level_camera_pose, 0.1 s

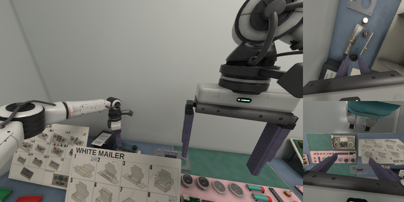R 149 211 172, 0 100 0, -95 0 30, 128. L -197 476 495, 0 100 0, 29 0 -96, 32. Base. Camera 1390, 0 38 93, 100 0 0
R537553293500600500405500530128 L451619374500600500529500404032 B500500500

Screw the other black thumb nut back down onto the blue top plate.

L451619374500600500569500428032
